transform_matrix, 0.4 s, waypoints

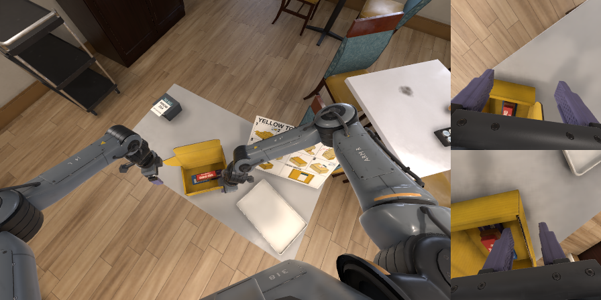R 342 -58 880, 3 26 -97, -99 14 1, 40. L 493 200 949, -11 1 -99, 99 -13 -11, 94. Base. Head -20 69. Camera 212 -19 1705, 34 -13 -93, -35 -94 0
right matrix: -0.135 -0.990 0.031 0.342 -0.957 0.139 0.256 -0.058 -0.258 0.005 -0.966 0.880; gripper: 0.040
left matrix: 0.135 0.985 -0.107 0.493 0.991 -0.134 0.013 0.200 -0.001 -0.108 -0.994 0.949; gripper: 0.094
base: 0.000 0.000 0.000
head: -0.356 1.201

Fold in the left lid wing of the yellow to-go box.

right matrix: -0.120 -0.992 0.031 0.342 -0.958 0.124 0.258 -0.056 -0.260 0.001 -0.966 0.868; gripper: 0.000
left matrix: 0.137 0.985 -0.107 0.504 0.991 -0.136 0.014 0.198 -0.001 -0.108 -0.994 0.950
